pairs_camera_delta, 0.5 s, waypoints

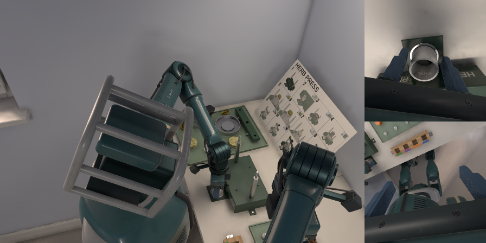R 194 210 680, 1 69 73, 6 72 -69, 110. L 126 246 1310, 2 69 72, 10 -72 69, 56. Base. Camera 1151, -1 -69 -73

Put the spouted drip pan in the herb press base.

L: position x=-1 y=-59 z=-40 rotation rx=+0.2 ry=-1.0 rz=-0.8 | base forward=+0 left=+0 turn_left=+0.0
